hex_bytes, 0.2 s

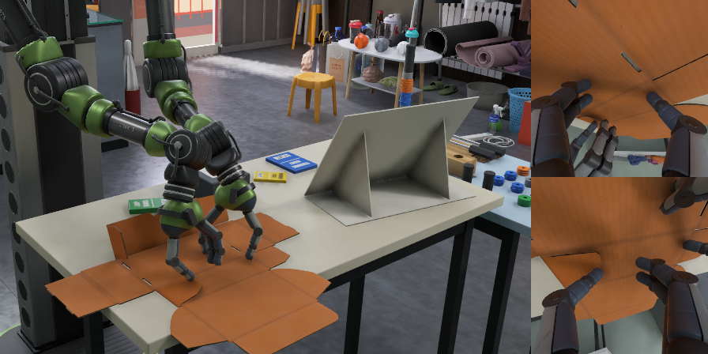R -106 716 1261, 35 93 -4, 70 -24 67, 45, tips 0 -31 145, 12 30 146, -12 31 147. L -57 732 1361, -11 91 -40, 99 5 -14, 76, tips 0 47 146, 12 -46 147, -12 -46 147. Base. Camera 1555, 1 38 92, 100 -3 0

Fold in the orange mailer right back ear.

7FF7F1805800800800A58800800800800800800800800800800800800800800800676800800800800800800800800800800800800
